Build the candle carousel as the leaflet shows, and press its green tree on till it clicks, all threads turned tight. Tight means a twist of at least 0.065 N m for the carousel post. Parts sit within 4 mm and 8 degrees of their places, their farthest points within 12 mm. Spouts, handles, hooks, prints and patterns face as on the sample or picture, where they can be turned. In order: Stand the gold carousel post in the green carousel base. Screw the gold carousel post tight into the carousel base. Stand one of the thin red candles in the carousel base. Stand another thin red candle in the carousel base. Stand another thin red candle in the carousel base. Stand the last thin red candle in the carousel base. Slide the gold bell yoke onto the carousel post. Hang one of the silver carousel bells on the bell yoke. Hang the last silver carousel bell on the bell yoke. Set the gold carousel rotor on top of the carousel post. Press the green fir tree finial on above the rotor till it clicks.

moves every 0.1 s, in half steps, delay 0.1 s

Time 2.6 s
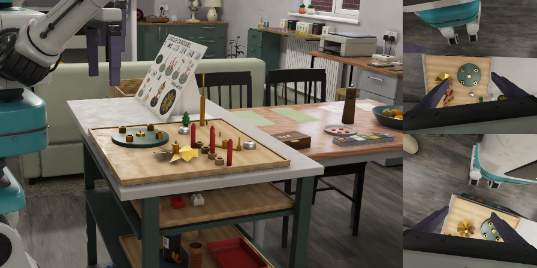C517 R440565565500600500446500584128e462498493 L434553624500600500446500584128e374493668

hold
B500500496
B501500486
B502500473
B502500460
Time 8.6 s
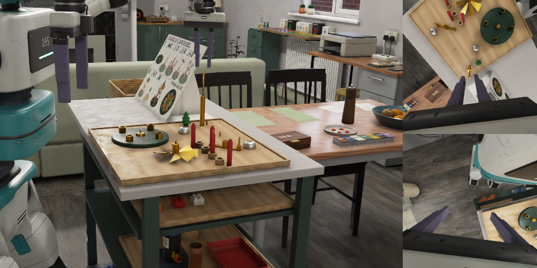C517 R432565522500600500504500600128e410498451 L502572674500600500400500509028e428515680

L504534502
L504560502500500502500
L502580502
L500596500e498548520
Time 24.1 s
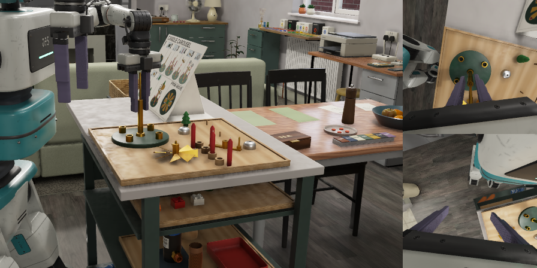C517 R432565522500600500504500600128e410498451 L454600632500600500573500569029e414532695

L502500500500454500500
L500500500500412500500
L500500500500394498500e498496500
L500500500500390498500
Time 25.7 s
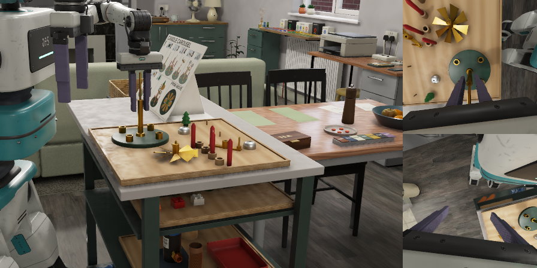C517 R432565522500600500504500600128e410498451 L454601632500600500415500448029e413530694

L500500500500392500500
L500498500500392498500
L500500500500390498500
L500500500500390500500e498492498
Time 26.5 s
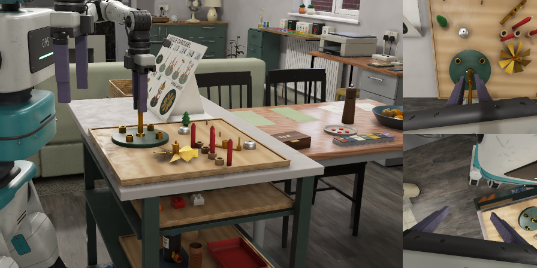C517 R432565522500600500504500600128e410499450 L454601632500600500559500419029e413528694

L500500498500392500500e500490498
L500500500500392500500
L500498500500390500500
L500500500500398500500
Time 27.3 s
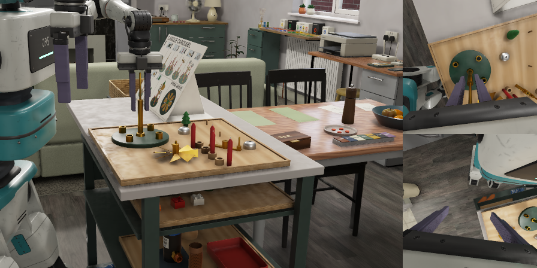C517 R432565522500600500504500600128e410498450 L454600632500600500596500527029e412526694

hold
L500500500
hold
hold
hold
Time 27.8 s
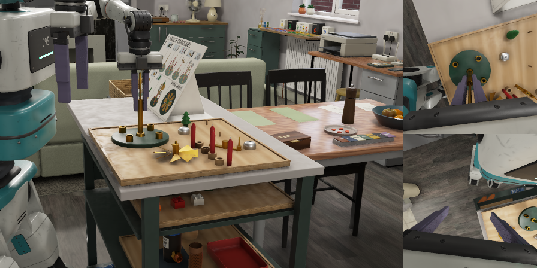C517 R432565522500600500504500600128e410498451 L454600632500600500596500527016e412526694

L498500500500508500500
L498500500500546500500
L498500500500588500500
L498500500500606500500
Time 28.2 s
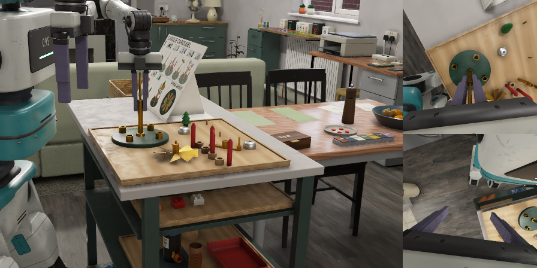C517 R432565522500600500504500600128e410498451 L454600632500600500600500504016e412526694

L498500500500610500500
L498500500500610500500e500502500
L498500500500610500500
L498500500500610500500
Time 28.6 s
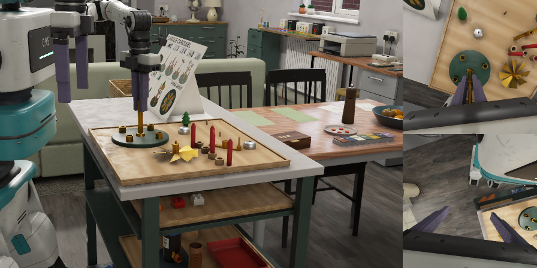C517 R432565522500600500504500600128e410498450 L454600632500600500571500430016e413528694

L498500500500610500500e502504498
L498500500500612500500
L498500500500612500500
L498500500500610500500e502502498
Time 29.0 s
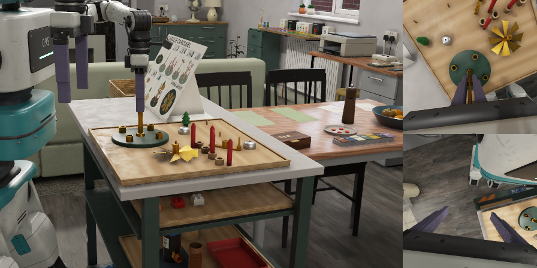C517 R432565522500600500504500600128e410498450 L454600632500600500495500400016e413529694

L498500500500610500500
L498500500500610500500
L498500500500608500500e500500500
L498500502500608500500
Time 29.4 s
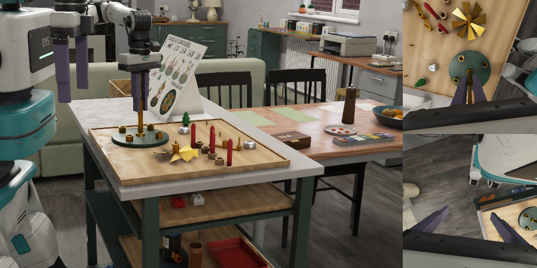C517 R432565522500600500504500600128e410498450 L454600632500600500423500436016e413530694

L498500500500610500500
L498500500502610500500
L498500502500610500500e498500500
L498500502500610500500
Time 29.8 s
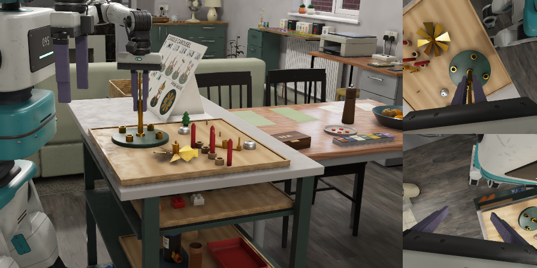C517 R432565522500600500504500600128e410498450 L454601632500600500401500513016e413531694

L498500500502610500500
L500500500500610500500
L500500500500610500500
L500500500500610500500e500498500
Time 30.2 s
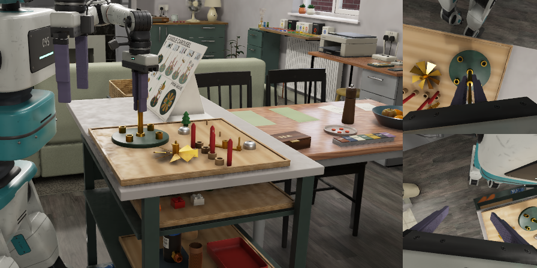C517 R432565522500600500504500600128e410498451 L454601632500600500443500582016e413531695

L500498500500610500500
L498498500500610500500
L500498500500608500500
L500498500500608500500e500500500
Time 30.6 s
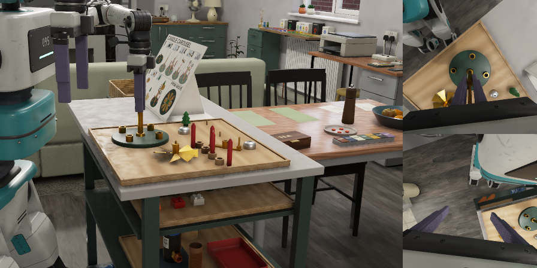C517 R432565522500600500504500600128e410498450 L454601632500600500522500598016e413532695

L500498500500602500500
L500498500500564500500
L498498500500524500500
hold
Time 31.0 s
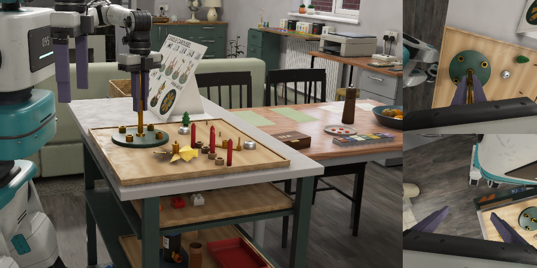C517 R432565522500600500504500600128e410498450 L454601632500600500572500569016e413533695

hold
L500498500500498500513
hold
hold
hold
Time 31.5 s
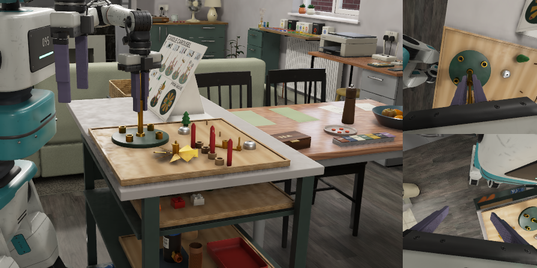C517 R432565522500600500504500600128e410498450 L454601632500600500573500569016e413533695

L500500500500492500500
L500500500500454500500
L500500500500414500500e500494498
L498500500500394500500
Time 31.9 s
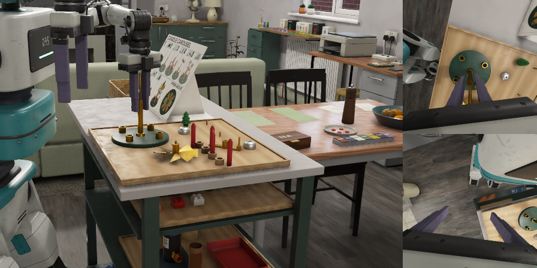C517 R432565522500600500504500600128e410498450 L454600632500600500562500579029e413533695

L500500500500390500500
L500502500500390500500e500498500
L500500500500390500500
L500500500500392500500e498492500
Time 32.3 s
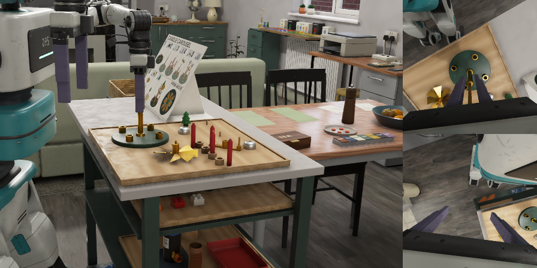C517 R432565522500600500504500600128e410498450 L454601632500600500485500599029e413532695

L500500500500392500500
L500500500500390500500
L500500500500390500500
L500500500500390500500e498494500
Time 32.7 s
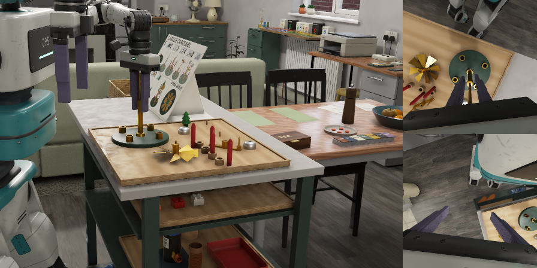C517 R432565522500600500504500600128e410498450 L454600632500600500417500556029e413531694

L500500500500390498500
L500498500500390498500
L500500500500390500500e498492500
L500500500500390500500
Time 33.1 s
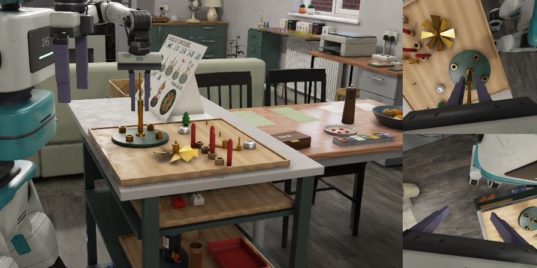C517 R432565522500600500504500600128e410498451 L454600632500600501403500477029e413530694

L502500500500390500500
L500500500500392500500
L500500500500392500500e498494500
L498500500500390498500
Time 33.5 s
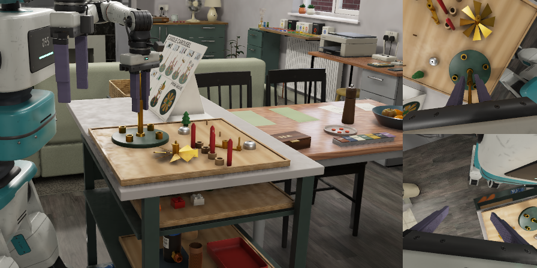C517 R432565522500600500504500600128e410498451 L454600632500600500451500413029e413529694

L500500500500390498500
L500500500500390500500e500492498
L500500500500390500500
L500500500500390500500
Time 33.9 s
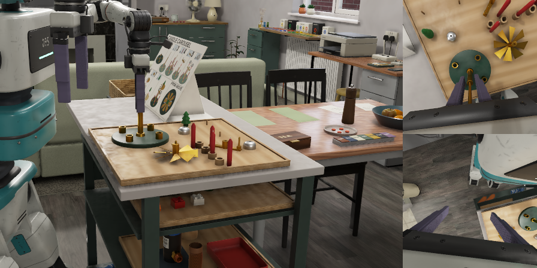C517 R432564522500600500504500600128e410498451 L454601632500600500531500405029e413528694

L500500500500390500500
L500500500500390500500e500492498
L500500500500392500500
L500500500500392500500
